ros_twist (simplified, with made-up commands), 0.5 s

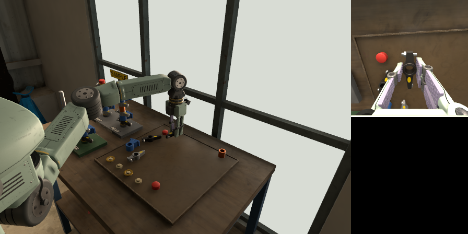R 845 -160 888, 1 0 -100, -40 -91 0, 30. Base. Camera 0 -486 1443, 82 32 -47, 37 -93 2

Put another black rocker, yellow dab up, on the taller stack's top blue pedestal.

twist: {linear: {x: -0.116, y: 0.199, z: 0.184}, angular: {x: -0.01, y: 0.02, z: 0.90}}
gripper: {position: 0.020}
cmd_vel: {linear: {x: 0.000, y: 0.000}, angular: {z: 0.000}}
